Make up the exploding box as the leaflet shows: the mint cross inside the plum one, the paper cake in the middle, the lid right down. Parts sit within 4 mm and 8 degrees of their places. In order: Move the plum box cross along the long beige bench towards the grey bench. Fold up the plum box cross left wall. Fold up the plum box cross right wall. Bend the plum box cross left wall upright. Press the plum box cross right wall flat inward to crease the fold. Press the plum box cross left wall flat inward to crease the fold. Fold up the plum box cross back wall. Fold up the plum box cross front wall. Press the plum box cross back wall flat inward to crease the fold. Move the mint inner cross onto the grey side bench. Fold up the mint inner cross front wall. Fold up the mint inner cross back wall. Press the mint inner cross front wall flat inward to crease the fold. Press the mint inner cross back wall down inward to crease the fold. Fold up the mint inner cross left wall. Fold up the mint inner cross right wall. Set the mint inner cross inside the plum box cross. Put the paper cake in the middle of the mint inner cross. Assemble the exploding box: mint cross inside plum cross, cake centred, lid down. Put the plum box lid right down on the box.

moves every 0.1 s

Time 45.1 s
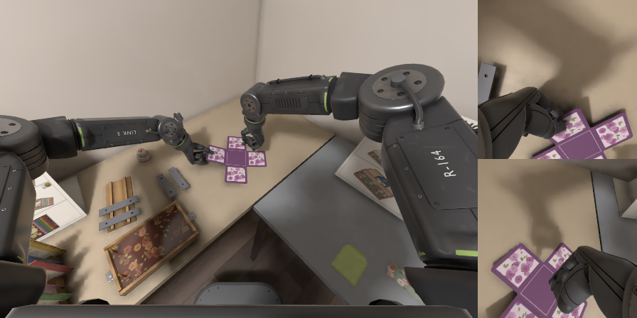C550 R501616366440580504580560504000t518536569i515536603m505536563r492533556l481532550e560539312 L471624362586544523543410510000t511467604i520459605m504458605r491464547l482465543e402552299 E500550

R471532498
R478528498
R484523499
R490518499
R495515499
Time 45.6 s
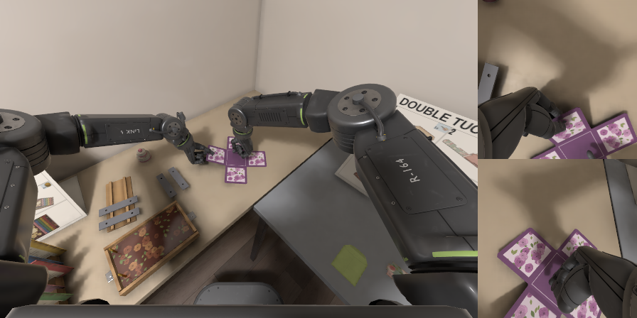C550 R494626366440580504580560504000t518536569i515536603m505536563r492533556l481532550e551548314 L471625362585548523547412510000t511467604i520459605m504457605r491464547l482465543e403550300 E500550

R498514499
R500513499
R500510498 Lt505481492i497509496
hold
Ri499502501
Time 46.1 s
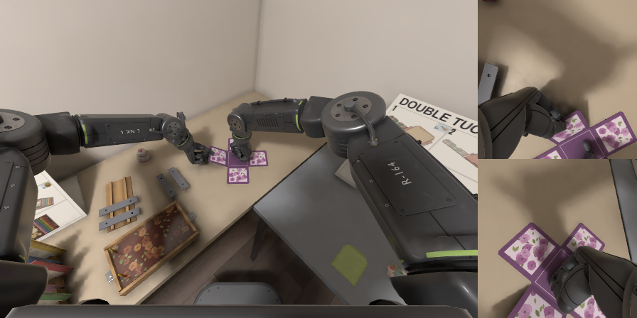C550 R493630366440580504580560504000t518536569i516535603m505536563r492533556l481532550e550551314 L471625362585548523547412510000t512467604i518459605m504457605r491464547l482465543e403550300 E500550

R501500499i499504501
Lt502482492i499509496
hold
R501500499i499506502
hold
Ri498507502 L501499499
L502499499
Ri498508503
hold
Ri498509503
